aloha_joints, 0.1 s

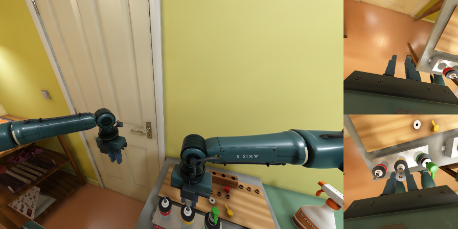R joints 100 7 -102 105 -83 78 -83, 345 44 179, 0 0 -100, -1 -100 0, 25. L joints 109 76 -113 110 92 -84 33, 402 380 190, 1 0 -100, 0 -100 0, 24. Torso joints 330. Base. Camera 117 28 588, 86 28 -42, 31 -95 0
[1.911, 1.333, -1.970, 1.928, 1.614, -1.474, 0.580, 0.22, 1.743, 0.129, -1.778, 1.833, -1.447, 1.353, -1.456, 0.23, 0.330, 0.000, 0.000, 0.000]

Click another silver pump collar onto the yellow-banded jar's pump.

[1.910, 1.332, -1.970, 1.928, 1.613, -1.474, 0.580, 0.22, 1.727, 0.126, -1.794, 1.841, -1.469, 1.337, -1.443, 0.11, 0.330, 0.000, 0.000, 0.000]
